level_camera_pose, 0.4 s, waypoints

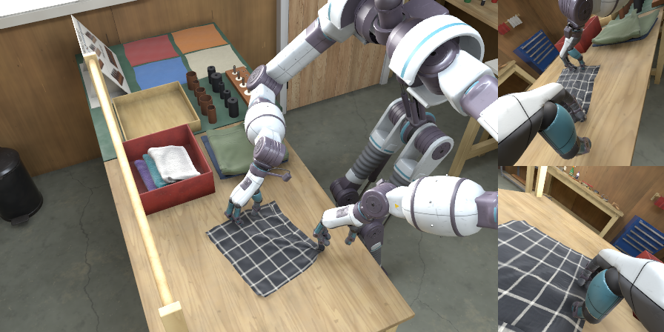R -57 1201 962, 1 100 -3, -84 0 -53, 37, tips 22 29 153, 29 87 154, 6 87 154. L 230 1149 821, 8 100 -2, 97 -9 -24, 44, tips 21 -26 153, 30 -90 155, 6 -90 154. Base. Camera 1221, -3 71 71, 100 4 0
R486800490501600497416500447037t500500500i500500500m500500500 L558787455508600498597491476044t500500500i500500500m500500500 B500500500

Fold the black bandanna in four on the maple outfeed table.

R486801490501600497416499447038t500499500i500500499 L548786451504600501600495505044
